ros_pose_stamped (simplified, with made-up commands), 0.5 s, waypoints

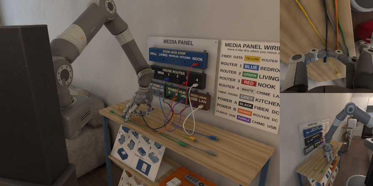R 594 -184 28, 13 12 -98, -50 87 3, 0, tips 0 -12 157, 30 103 172, 0 9 159, -30 103 172. Base. Camera -561 -465 582, 92 23 -33, 23 -97 -3
pose: {position: {x: 0.5943, y: -0.1841, z: 0.0278}, orientation: {x: -0.255, y: 0.963, z: 0.039, w: 0.080}}
gripper: {position: 0.0000}
thumb: {thumb_x: 0.0000, thumb_y: -0.0115, thumb_z: 0.1574}
index: {index_x: 0.0303, index_y: 0.1030, index_z: 0.1723}
middle: {middle_x: 0.0000, middle_y: 0.0093, middle_z: 0.1593}
ring: {ring_x: -0.0303, ring_y: 0.1026, ring_z: 0.1723}
base: {forward: 0.0000, left: 0.0000, turn_left: 0.000}

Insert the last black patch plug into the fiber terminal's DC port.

pose: {position: {x: 0.5944, y: -0.1846, z: 0.0351}, orientation: {x: -0.255, y: 0.963, z: 0.039, w: 0.079}}
thumb: {thumb_x: 0.0000, thumb_y: 0.0028, thumb_z: 0.1480}
index: {index_x: 0.0303, index_y: 0.0962, index_z: 0.1755}
middle: {middle_x: 0.0000, middle_y: -0.0142, middle_z: 0.1437}
ring: {ring_x: -0.0303, ring_y: 0.0950, ring_z: 0.1757}
